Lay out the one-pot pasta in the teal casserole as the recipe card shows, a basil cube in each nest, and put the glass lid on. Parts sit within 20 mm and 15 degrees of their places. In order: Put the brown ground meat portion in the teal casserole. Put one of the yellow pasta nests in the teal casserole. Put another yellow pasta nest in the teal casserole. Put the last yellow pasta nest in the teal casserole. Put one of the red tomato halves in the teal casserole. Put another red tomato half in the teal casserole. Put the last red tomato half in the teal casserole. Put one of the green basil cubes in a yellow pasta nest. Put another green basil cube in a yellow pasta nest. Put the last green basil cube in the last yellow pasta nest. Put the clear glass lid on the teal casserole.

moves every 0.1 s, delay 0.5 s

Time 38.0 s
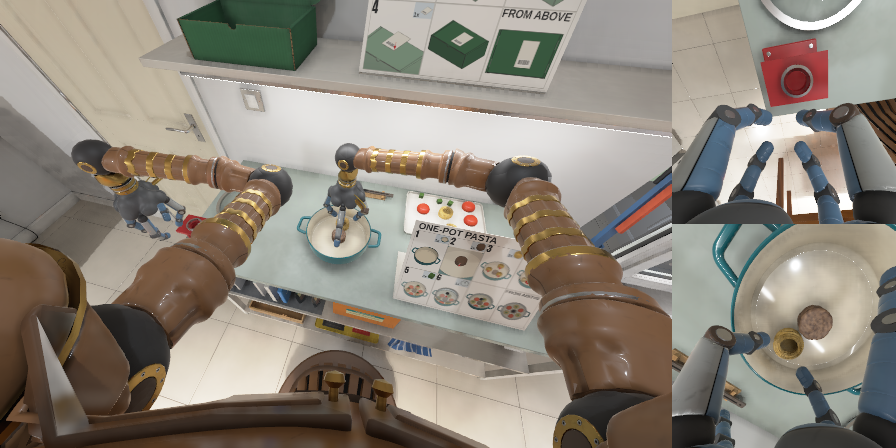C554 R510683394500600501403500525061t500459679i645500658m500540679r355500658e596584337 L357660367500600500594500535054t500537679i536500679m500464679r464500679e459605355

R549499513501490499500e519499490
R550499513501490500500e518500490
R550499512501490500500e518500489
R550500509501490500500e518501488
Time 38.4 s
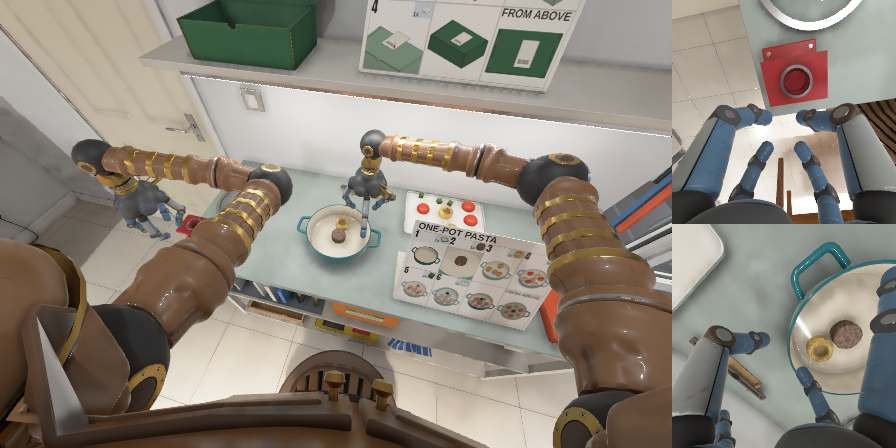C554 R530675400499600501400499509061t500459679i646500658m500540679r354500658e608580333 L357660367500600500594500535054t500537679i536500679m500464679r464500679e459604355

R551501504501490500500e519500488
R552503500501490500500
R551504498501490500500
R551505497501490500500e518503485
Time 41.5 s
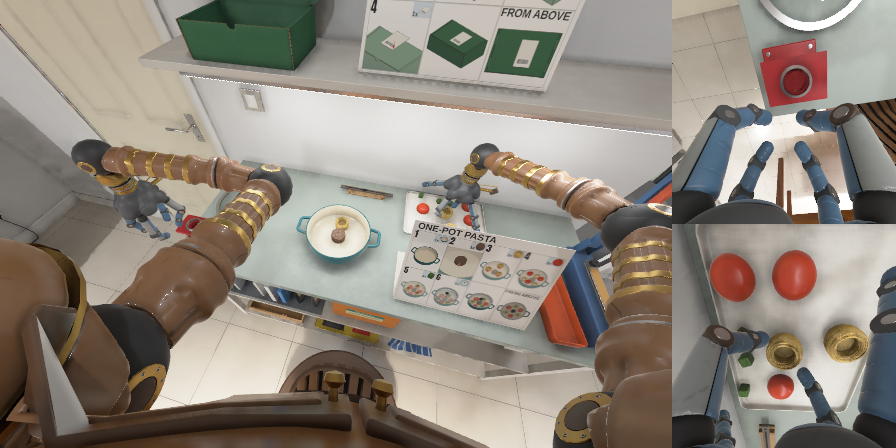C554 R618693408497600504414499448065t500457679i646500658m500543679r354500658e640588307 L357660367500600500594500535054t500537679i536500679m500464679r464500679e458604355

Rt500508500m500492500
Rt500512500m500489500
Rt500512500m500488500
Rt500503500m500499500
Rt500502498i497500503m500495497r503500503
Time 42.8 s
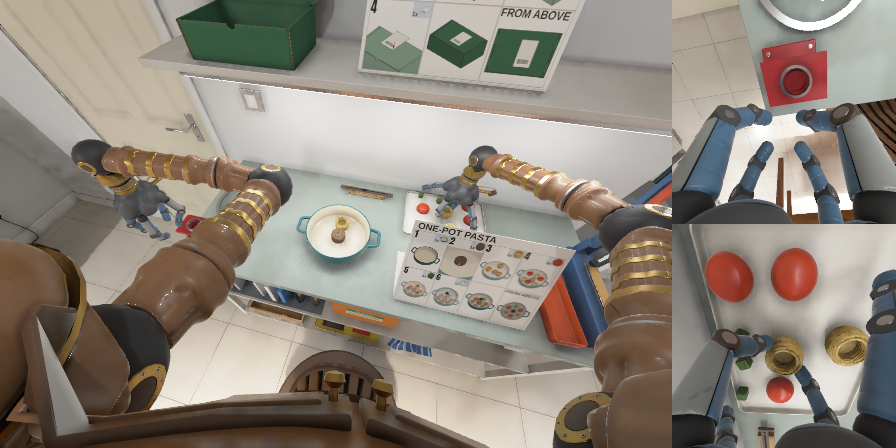C554 R618693407497600504414500448050t500466679i640500663m500536679r360500663e639589307 L357660367500600500594500535054t500537679i536500679m500464679r464500679e458605355

R500495499
hold
Rr502500501
R497498499
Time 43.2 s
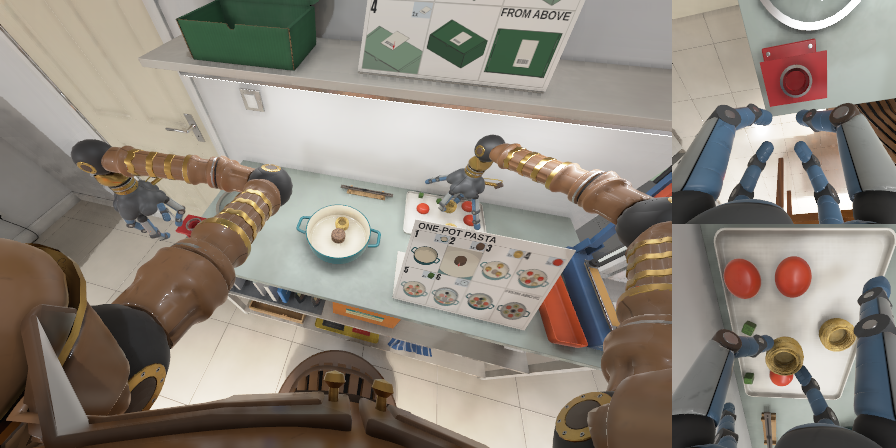C554 R618682408497600505414500448049t500466679i635500667m500536679r365500666e642582306 L357660367500600500594500535054t500537679i536500679m500464679r464500679e458604356

R486495499500499500500
R472492499500498500500
R459489500500498499500e487494515
R451487500500497499500e484492518
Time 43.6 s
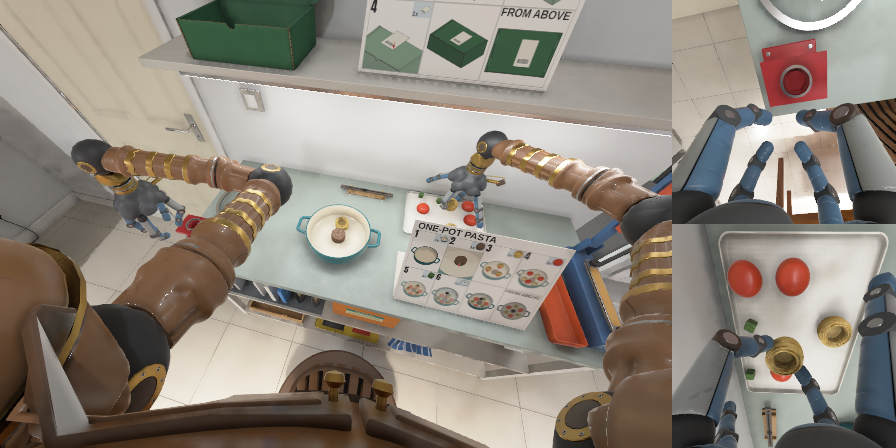C554 R618681408497600504414500448049t500466679i638500665m500536679r367500668e643581306 L357660367500600500594500535054t500537679i536500679m500464679r464500679e458604356

R447487500499497500500e481496519
R448489500499497500500e479497520
R449490500499497500500e477497521
R449491499499497500500e475497522
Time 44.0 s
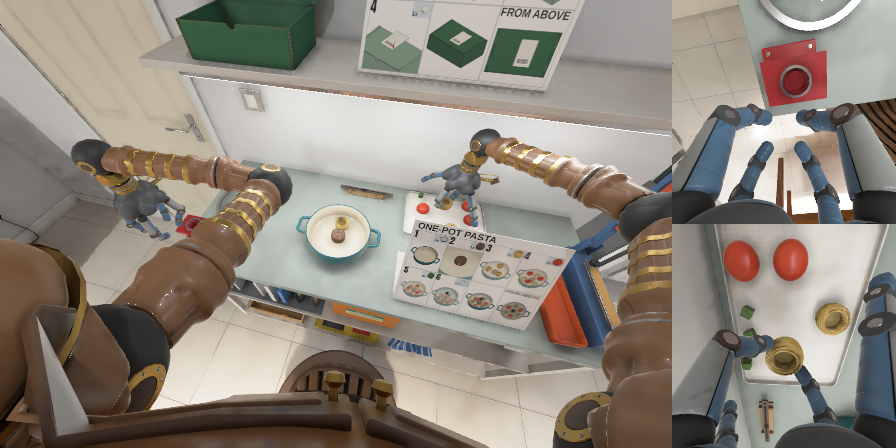C554 R610678408497600504415500447049t500466679i638500665m500535679r369500669e641580307 L357660367500600500594500535054t500537679i536500679m500464679r464500679e458604356

R447493499500497500500e473500522
R447495500500497500500e472502520
R447497500499497500500e469504520
R448499499499496500500e466503522
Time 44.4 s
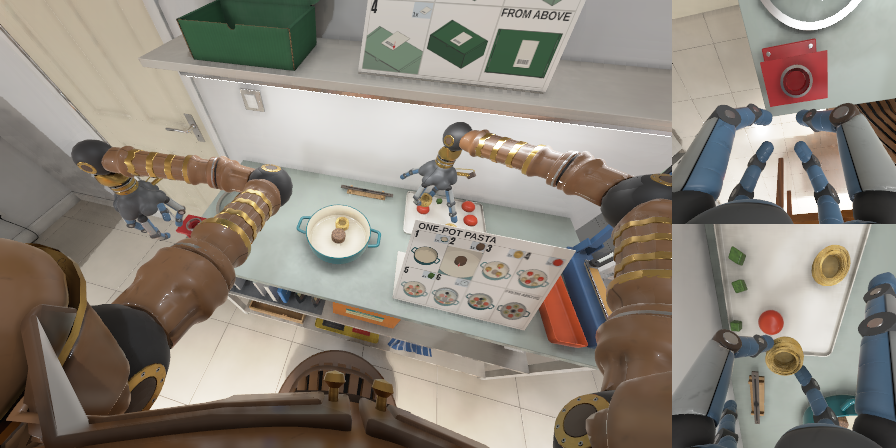C554 R587674409498600503418500443049t500466679i638500665m500535679r369500669e635577314 L357660367500600500594500535054t500537679i536500679m500464679r464500679e459605355

R448500500500496500500e466502520
R449500498500497500500
R454501487500497500500
R459503474500497500500
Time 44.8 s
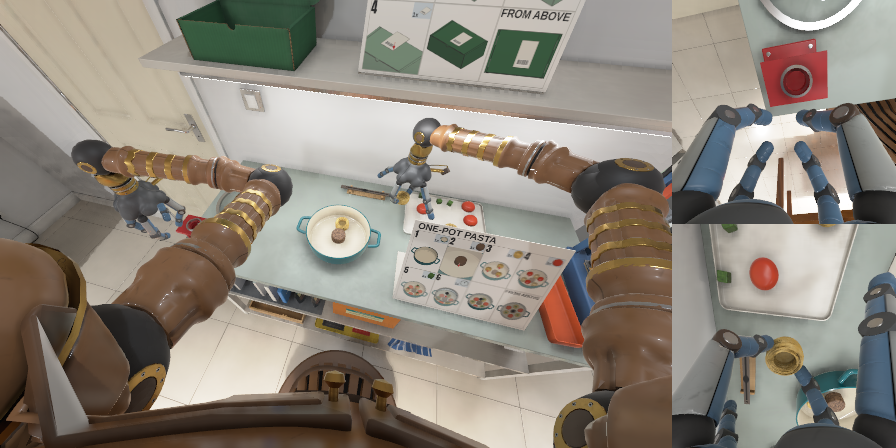C554 R567671409498600503420500440049t500466679i638500665m500535679r369500669e625576323 L357660367500600500594500535054t500537679i536500679m500464679r464500679e459605355

R467503464500497500500e493502503
R473503456500497500500e498501501
R476502453500498500500e501503499
R477503453499498501500e501504499
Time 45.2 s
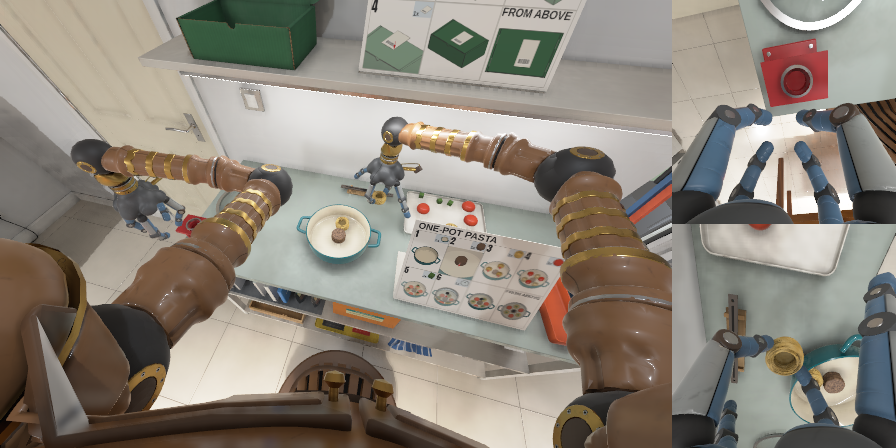C554 R541671409499600501424500436049t500466679i638500665m500535679r369500669e612576331 L357660367500600500594500535054t500537679i536500679m500464679r464500679e459604355

R478503454499497500500e499503500
R480503455499497500500e497504501
R484502462e497503501
R489501472499499500500
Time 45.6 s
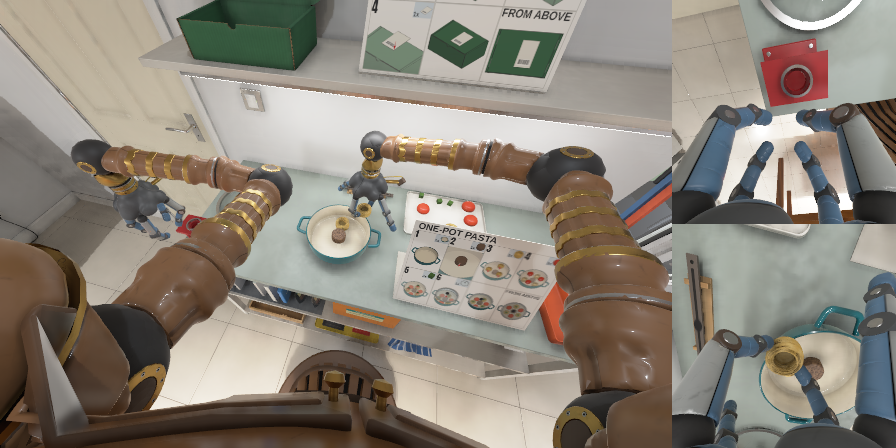C554 R526673393500600502426501432049t500466679i638500665m500535679r369500669e609577333 L357660367500600500594500535054t500537679i536500679m500464679r464500679e459605355

R495500485
R499500494
hold
hold
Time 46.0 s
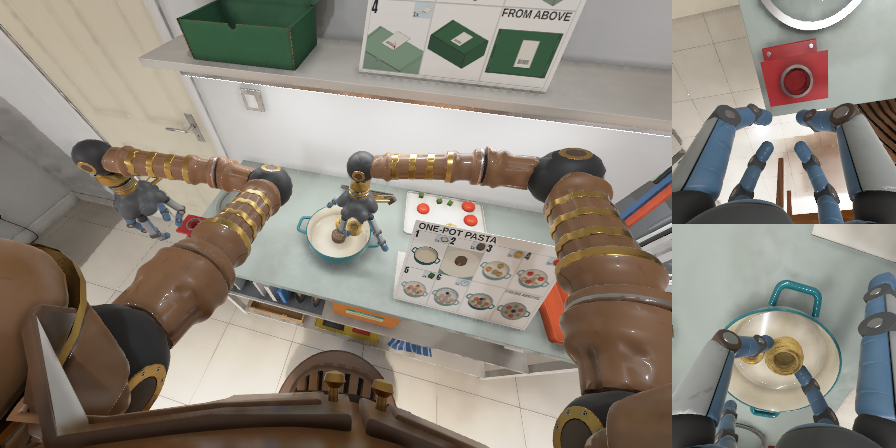C554 R516675373500600501429501430049t500466679i638500665m500535679r369500669e609577332 L357660367500600500594500535054t500537679i536500679m500464679r464500679e459604356

hold
hold
hold
R502500499
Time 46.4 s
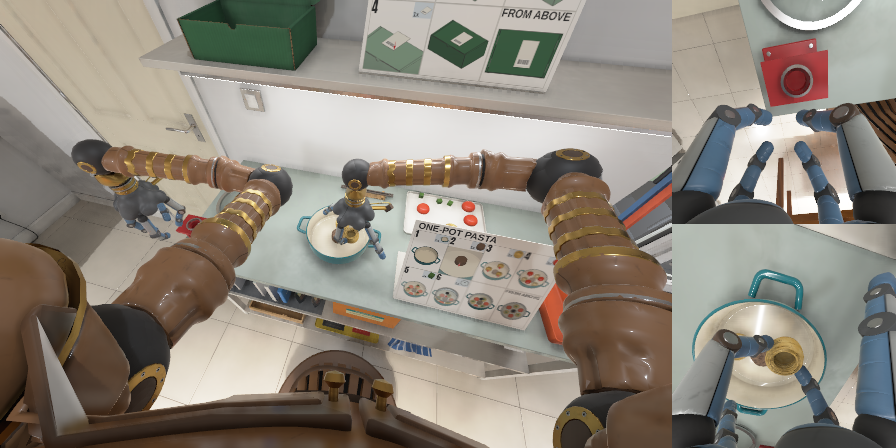C554 R514675368500600501429500429049t500466679i638500665m500536679r369500669e609578333 L357660368500600500594500535054t500537679i536500679m500464679r464500679e459604356

hold
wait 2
R500511499
R500524499
R500529499
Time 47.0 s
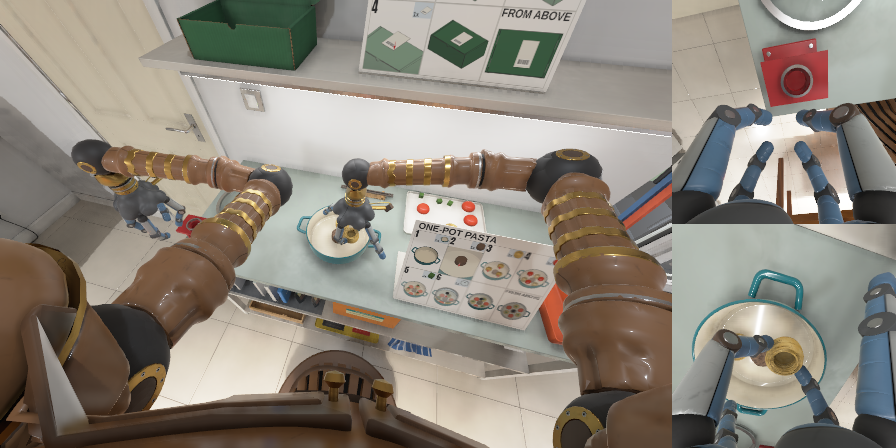C554 R514675368500600500429500429049t500466679i638500665m500536679r369500669e609578333 L357660367500600500594500535054t500537679i536500679m500464679r464500679e459604356

R501527499500500500500
R501523498e494512500
R501517498
R501511499
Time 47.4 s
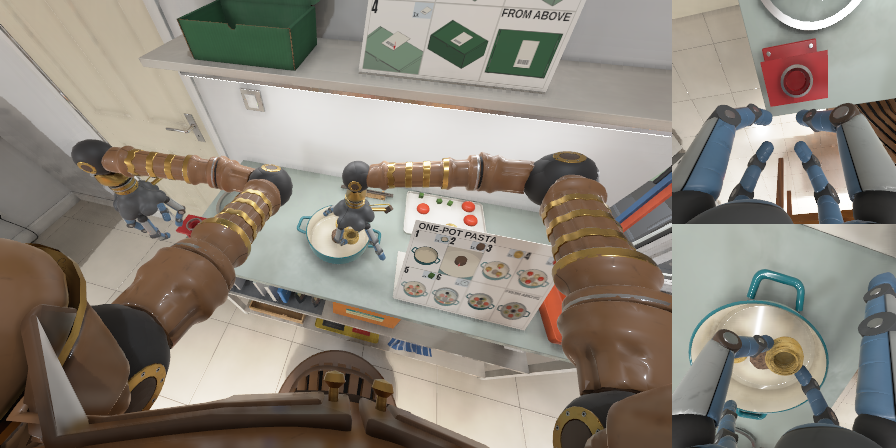C554 R514677368500600500429500429049t500466679i638500665m500535679r369500669e609579333 L357660368500600500594500535054t500537679i536500679m500464679r464500679e459605356

R501508498
hold
R500500499
hold
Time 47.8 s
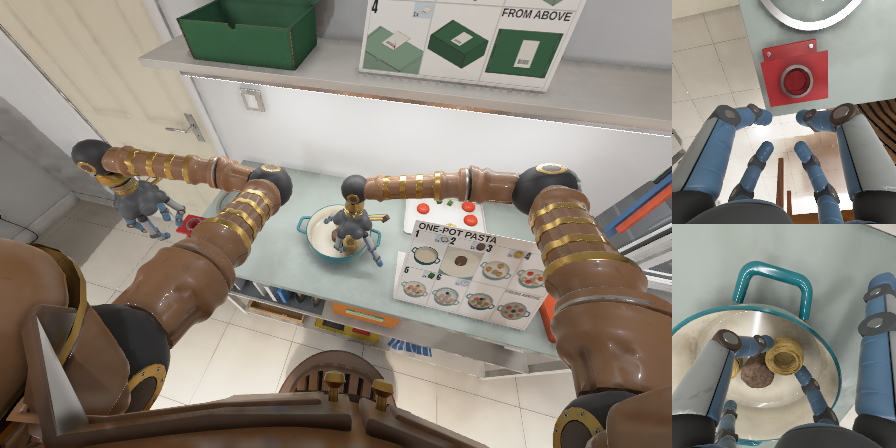C554 R514691368500600500429500429049t500466679i638500665m500536679r369500669e606586332 L357660367500600500594500535054t500537679i536500679m500464679r464500679e459604355

hold
R501499499t500504499m500495499
Rt500501500m500498500
Rt500499500m500501500
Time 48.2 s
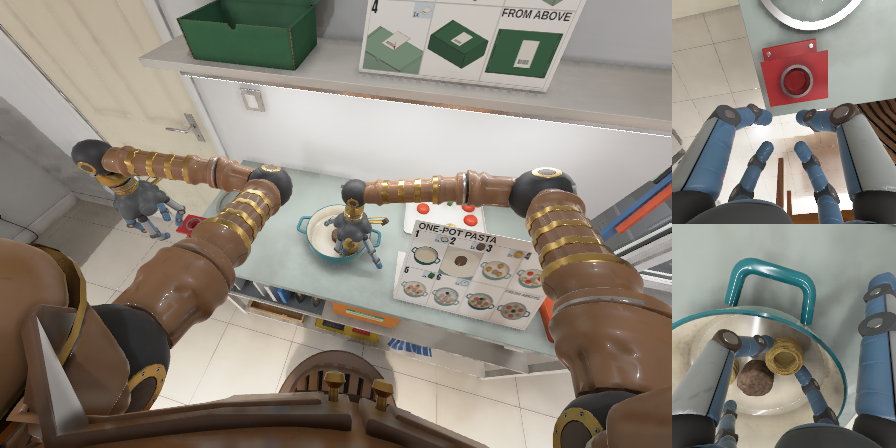C554 R514694368500600500429500429049t500466679i638500665m500535679r369500669e606589332 L357660367500600500594500535054t500537679i536500679m500464679r464500679e459604356

Rt500498500
Rt500498499m500502499
Rt500498499m500502499
Rt500494500i501500499m500505500r497500498
Rt500495500i505500496m500503500r492500494
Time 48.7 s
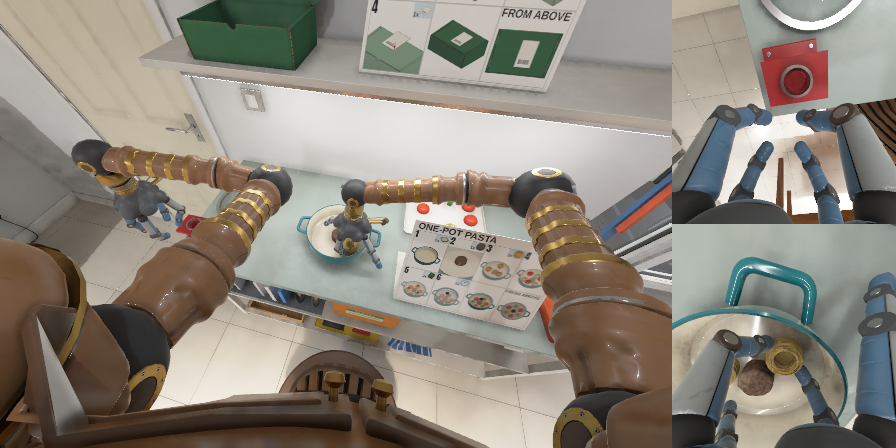C554 R514694368500600500429500429050t500466680i638500665m500536680r369500669e606589332 L357660367500600500594500535054t500537679i536500679m500464679r464500679e459604356

Rt500497500i506500495r489500492
Ri505500496r490500493
R501497499i505500496r493500495
R501484499
R502470501i503500497
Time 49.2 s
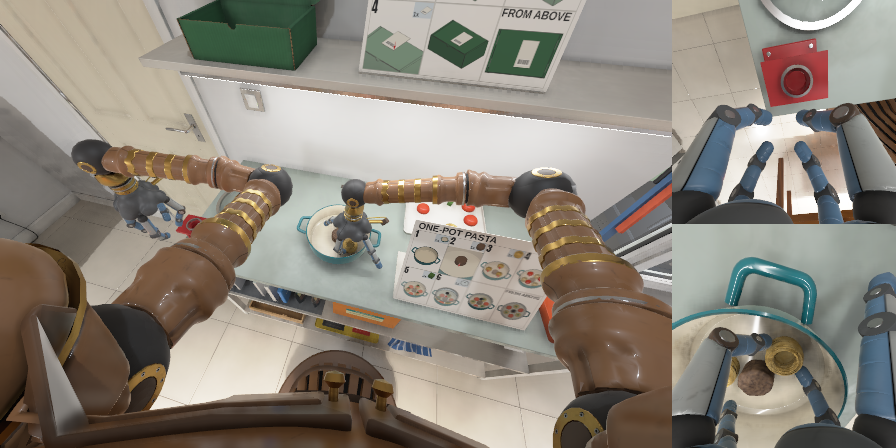C554 R514694368500600500429500429058t500462679i638500665m500539679r368500668e606589332 L357660367500600500594500535054t500537679i536500679m500464679r464500679e459604356

R507462511i503500497r499500499e506478502
R512461523500501500500r499500499e506476502
R518473535500502500500i504500496e504484501
R522488543500503501500e500495501
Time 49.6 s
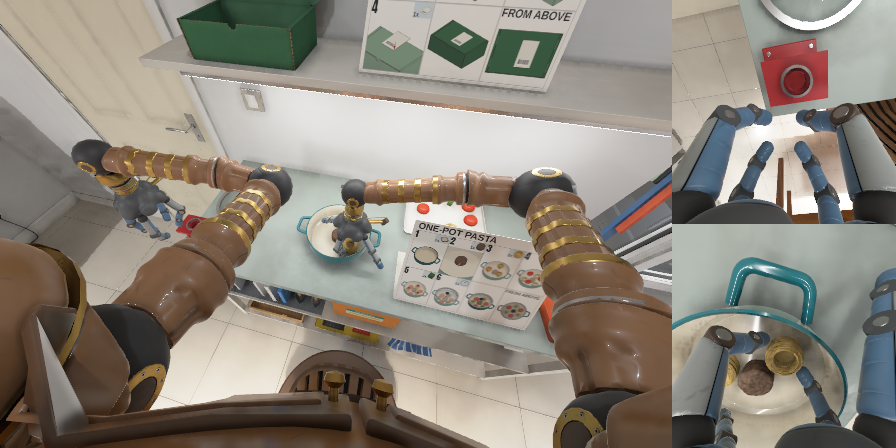C554 R514693368500600500429500429062t500459679i643500661m500541679r356500659e606588332 L357660367500600500594500535054t500537679i536500679m500464679r464500679e459604356

R526496546501503501500e500501500
R529498545501503501500i503500497e501501499
R535499539502504501500
R541499533502505500500
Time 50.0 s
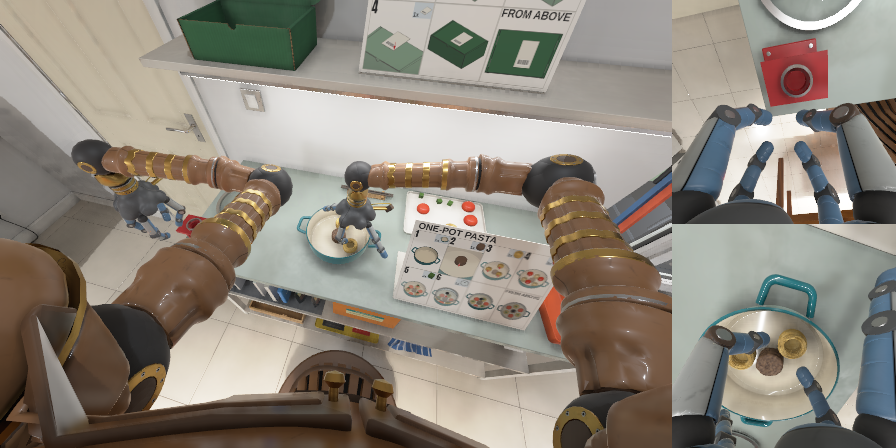C554 R516681372500600501429500430062t500459679i643500661m500541679r355500658e609579333 L357660367500600500594500535054t500537679i536500679m500464679r464500679e459605356

R547499526502505500500i503500497
R550499520502505501500e519502489
R553500514502505501500e522501487
R554500509502505501500i503500497e524501485
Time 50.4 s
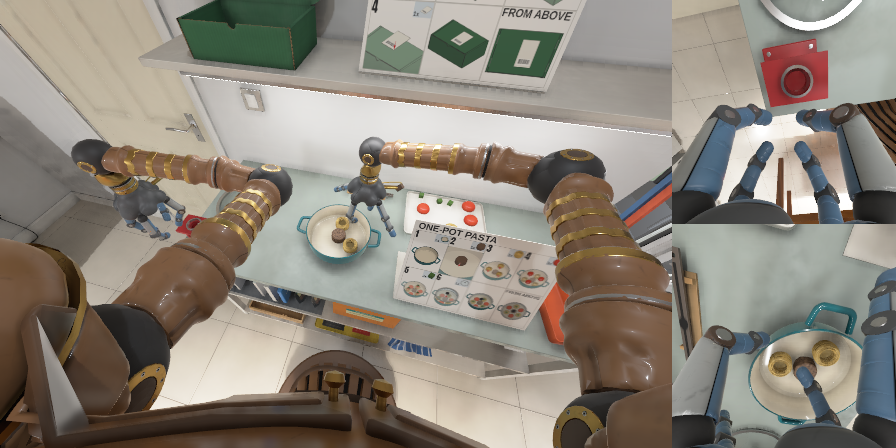C554 R526675391499600501426500432062t500459679i643500661m500541679r354500658e610577332 L357660367500600500594500535054t500537679i536500679m500464679r464500679e459604355

R554501507502505501500e524502483
R554502507502505501500i503500497e521503484
R553504505502505500500i503500497e518503486
R552505501502505500500i503500497e518506485
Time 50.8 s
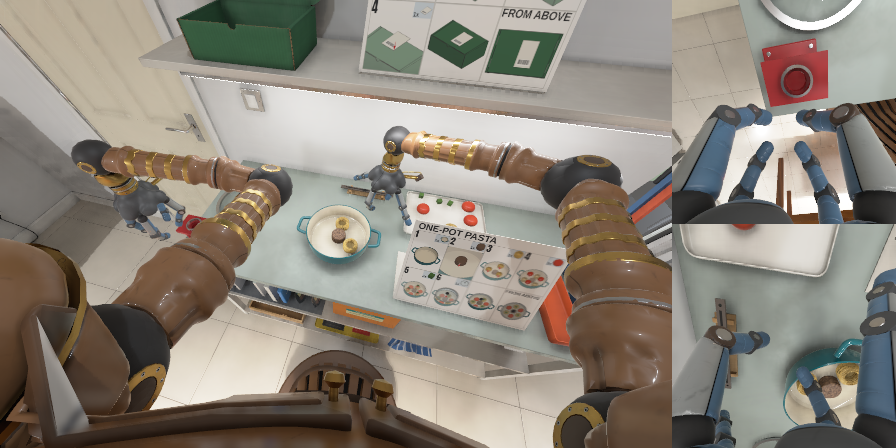C554 R547675406498600502421499439062t500459679i641500662m500541679r354500658e617578328 L357660367500600500594500535054t500537679i536500679m500464679r464500679e459605355

R550505490501504501500i503500497e523506479
R547506477501504501500i504500496e528504473
R544506469502503500500e531504467
R542504465501503500500i506500495e530502465
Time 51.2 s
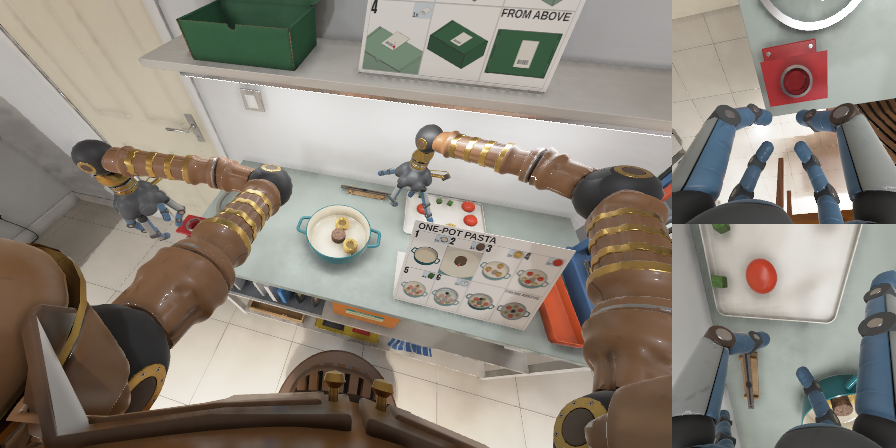C554 R568676409496600505417499444062t500459679i640500663m500541679r354500658e628578320 L357660367500600500594500535054t500537679i536500679m500464679r464500679e459604355

R540504464501503500500e528502464
R537504465501503500500e525501465
R530504470500503500500i505500496e518501472
R522502478i505500496e511502481
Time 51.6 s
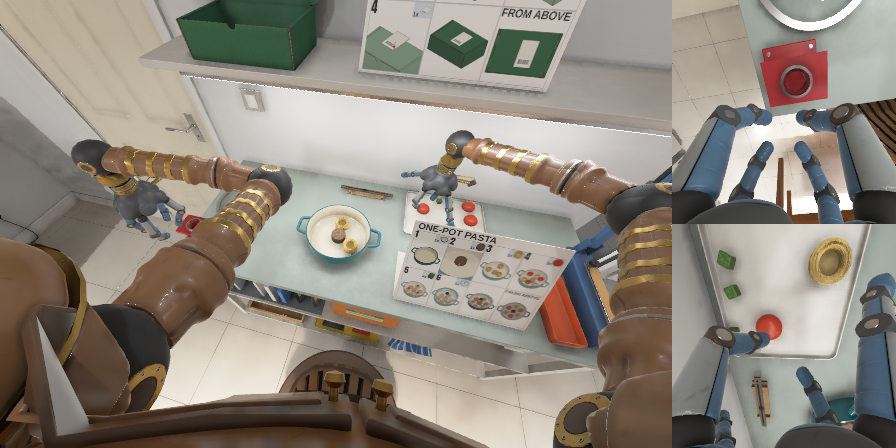C554 R593679406495600507413499450062t500459679i637500665m500541679r354500658e640579309 L357660367500600500594500535054t500537679i536500679m500464679r464500679e458604355

R511501488i505500496e504501493
Ri504500496
hold
hold
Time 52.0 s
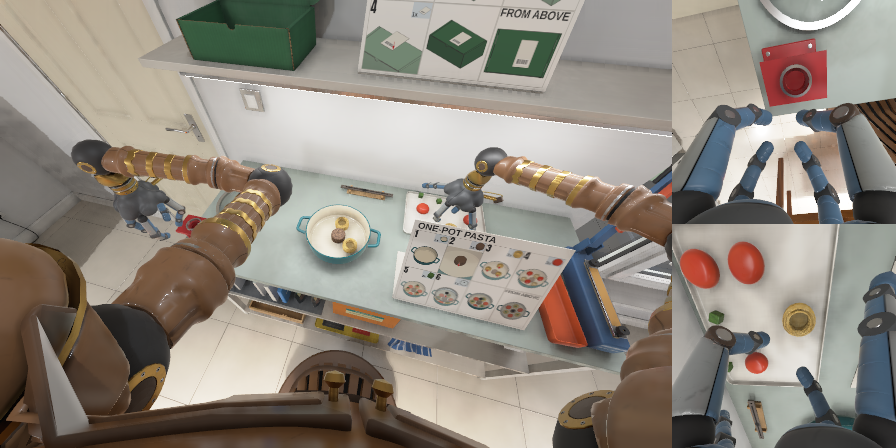C554 R611681391496599510411501454062t500459679i639500664m500541679r354500658e653579292 L357660368500600500594500535054t500537679i536500679m500464679r464500679e458604356

hold
hold
R499498498
hold
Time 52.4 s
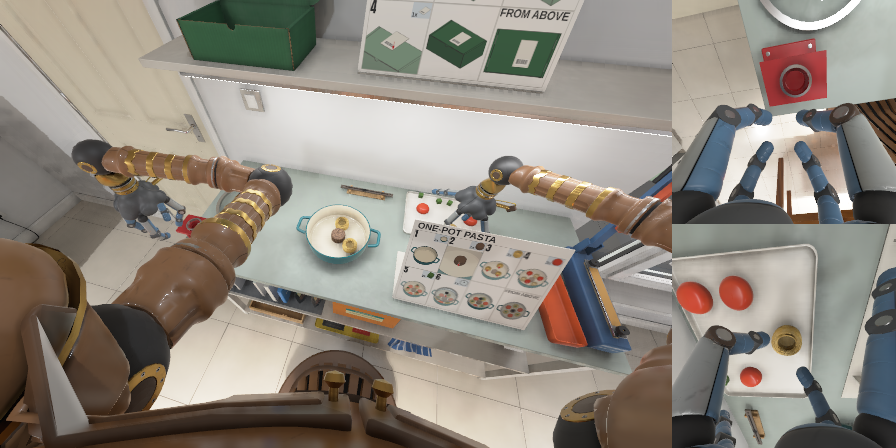C554 R617682385496599510410500456062t500459679i644500660m500541679r354500658e657579285 L357660368500600500594500535054t500537679i536500679m500464679r464500679e458605356

hold
hold
R498511500498500499500t500498500m500502500
R497522500496500498500
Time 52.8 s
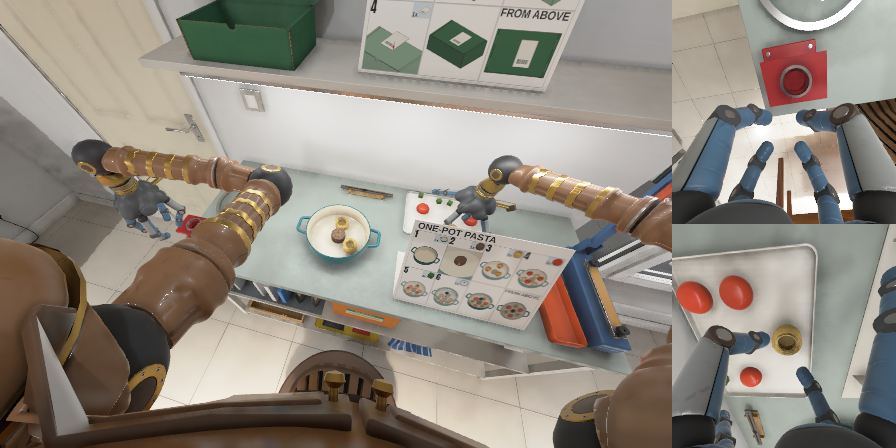C554 R617682385496599509410500456062t500459679i645500658m500541679r354500658e657579285 L357660368500600500594500535054t500537679i536500679m500464679r464500679e458605356

R497523500496500499500t500499500
R499518500
R500513498
R499508498
R499503499
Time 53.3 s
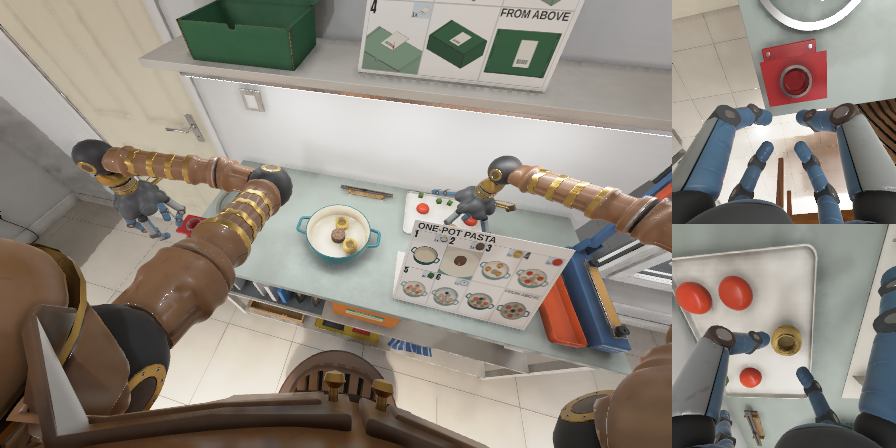C554 R617684385496600508410500456063t500458679i646500658m500541679r354500658e656580287 L357660368500600500594500535054t500537679i536500679m500464679r464500679e458605356

hold
hold
hold
R500499499
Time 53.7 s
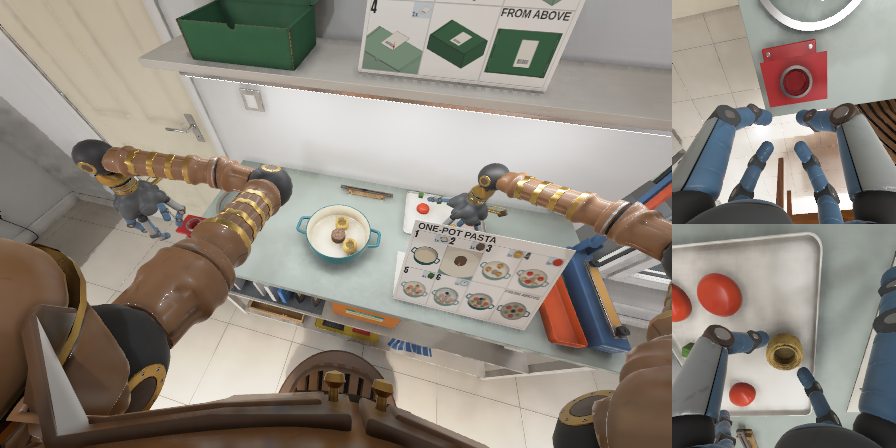C554 R616693384497600504410499456066t500457679i646500658m500543679r354500658e653585289 L357660367500600500594500535054t500537679i536500679m500464679r464500679e458605355

Rt500506500m500494500
Rt500512500m500488500
Rt500512500m500488500
Rt500509500m500491500
Rt500503498i498500502m500495497r502500502
Rt500502497i494500505m500494496r505500505
